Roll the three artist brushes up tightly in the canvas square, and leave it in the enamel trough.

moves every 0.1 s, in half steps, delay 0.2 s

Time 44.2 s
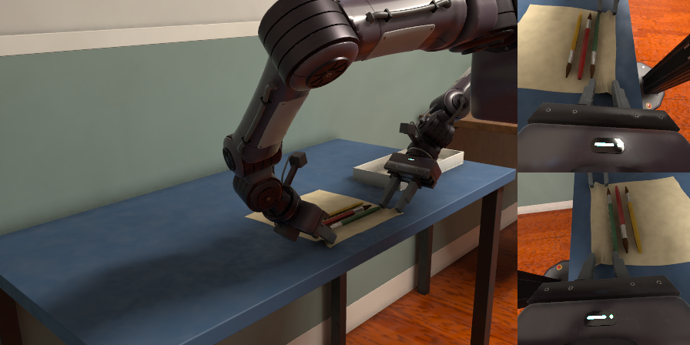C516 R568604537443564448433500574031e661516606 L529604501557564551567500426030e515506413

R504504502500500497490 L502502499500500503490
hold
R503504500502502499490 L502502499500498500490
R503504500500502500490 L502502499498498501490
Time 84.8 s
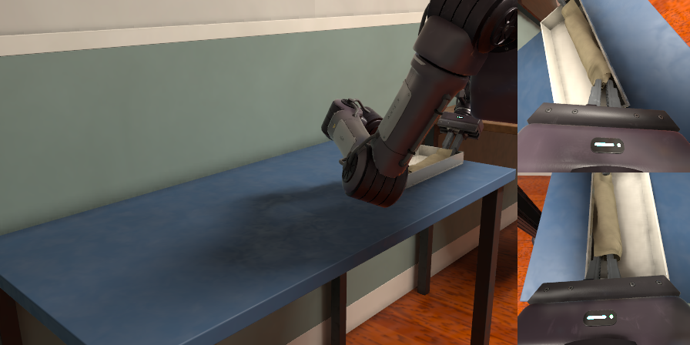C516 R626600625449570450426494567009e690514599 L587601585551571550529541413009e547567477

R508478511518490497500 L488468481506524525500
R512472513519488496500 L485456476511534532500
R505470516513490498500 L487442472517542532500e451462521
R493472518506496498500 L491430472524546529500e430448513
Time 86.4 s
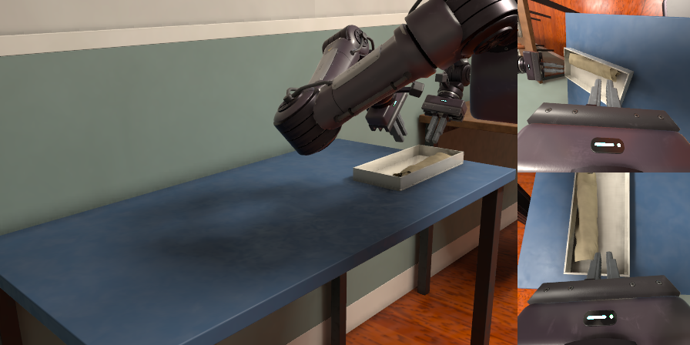C516 R617593634455577455424493564009e682512603 L582574574545578544451563440009e520543481

R465532474489504506500
R474530472494502505500
R486522475498502504500
R496514475498500504500
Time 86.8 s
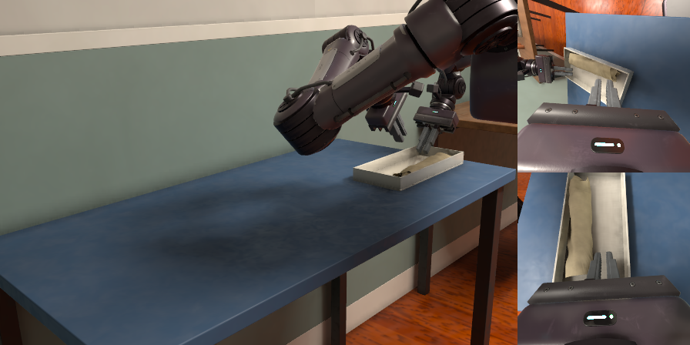C516 R610600630451572451426495567009e678517603 L582574574545578544451563439009e520543481

R508506477
R513500480
R515498484
R514498482
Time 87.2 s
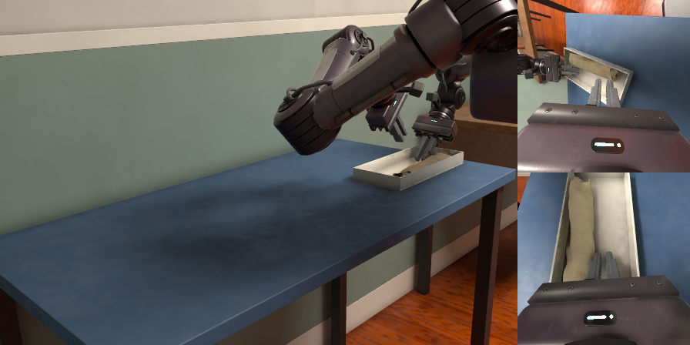C516 R610603625450571450426494567009e682519601 L583573574545578544451563439009e520543481

R509496486e510508493
R507498490e504512492
R505500494
R502498496
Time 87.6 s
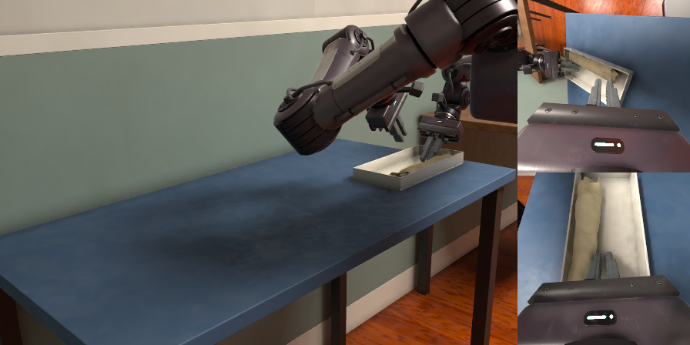C516 R613603622450571450426494567009e686519600 L583573574545578544451563440009e520543481

hold
hold
hold
L500510513498500501500
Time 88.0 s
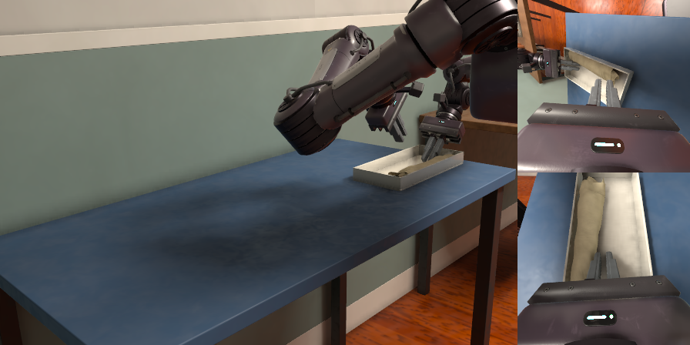C516 R613603622450571450426494567009e686520600 L582574574545578544451563439009e520543481

L499522528498500504500
L499536548495500506500
L497548562493500508500
L497552567492500509500
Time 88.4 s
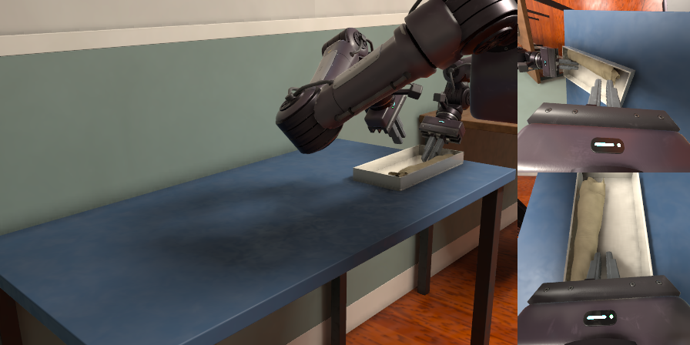C516 R613603622450571450426494567009e686520600 L582577578544579542450561439009e523543487

L496552565493500510500
L498550561494500509500
L501550554495498506500
L506550538496498505500
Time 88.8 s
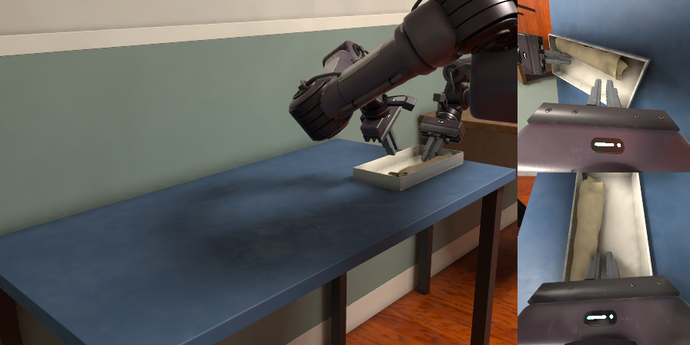C516 R613603622450571450426494567009e686519600 L582589594539584537446553435009e530540501

L510546523
L513536508
L515526496
L516512488
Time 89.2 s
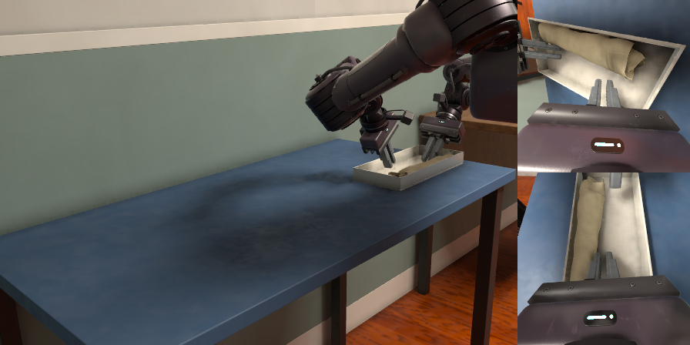C516 R613603622450571450426494567009e686519600 L583600602536586535445550433009e537540506

L516502485
L515498484
L514498482
L511498484
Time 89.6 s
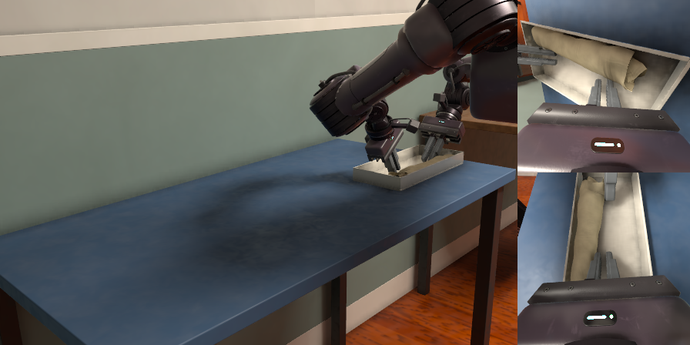C516 R613603622450571450426494567009e686519600 L587603600536586535445550433009e537542504

L507498490
hold
hold
hold
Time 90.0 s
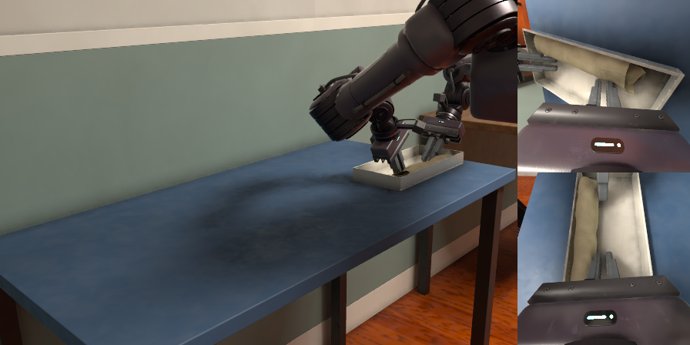C516 R613603622450571450426494567009e686520600 L589602598536586535445550433009e537543503

hold
R499496498 L497496500
R497490502 L493492500
R497480510503500500500 L487480500
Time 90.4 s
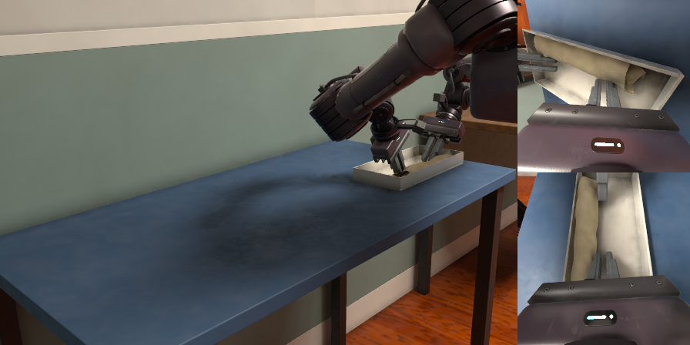C516 R613603622450571450426494567009e686519600 L589602598536586535445550433009e537543504

R502466516504498499500 L483468498e488480507
R513450518507494500500 L482452489
R524440519511490502500 L479442478502500499500
R536434518516484505500e514460502 L478434464503500498500
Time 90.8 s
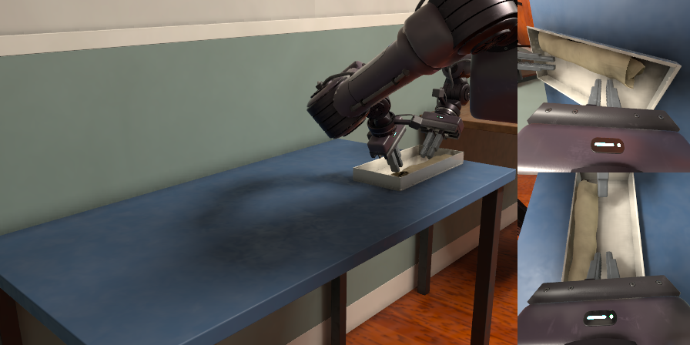C516 R613598626450572451425493565009e685517601 L586597598536586535445550433009e534540503

R546430518518480507500e516448498 L475430454504500495500
R549432519518480507500e513450500 L473432450504500495500e458484467
R546436518516480508500e509456498 L473438450505500496500e452470466
R540446513513484508500e504458499 L479448458503502498500e458468471
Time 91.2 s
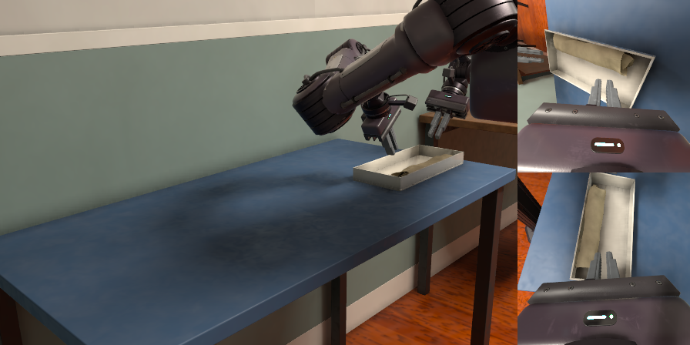C516 R622583631453576454418482554009e691506600 L581583590538584538446553435009e525538496

R530458510511488504500e500462500 L486460468502502496500e469470478
R519474506507492502500e494474502 L493476480e479476488
L496490491
hold
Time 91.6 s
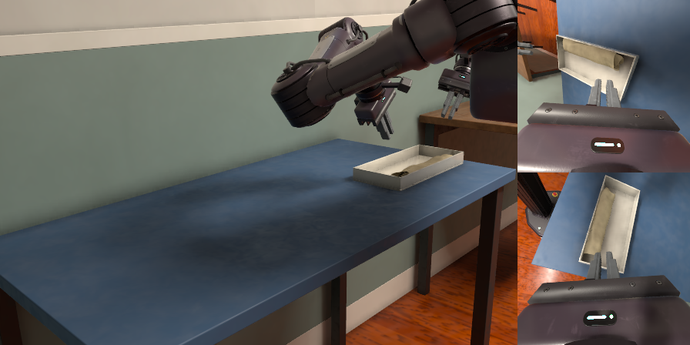C516 R630573634455578456414474543009e693499599 L576573582540583540447556436009e517532490

hold
hold
hold
hold
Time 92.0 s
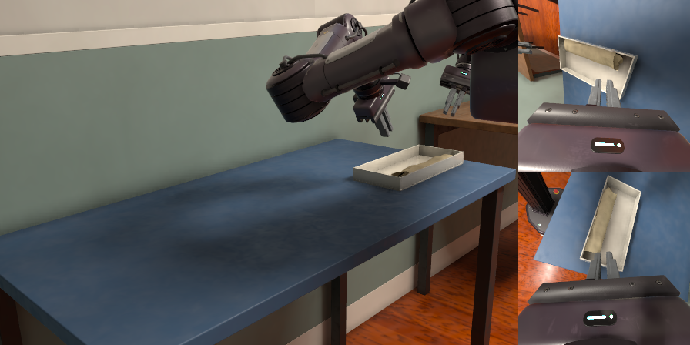C516 R630572634455578456413473542009e693498599 L576572582540583539447556436009e517532490

R498498494 L501500494
hold
hold
hold
hold
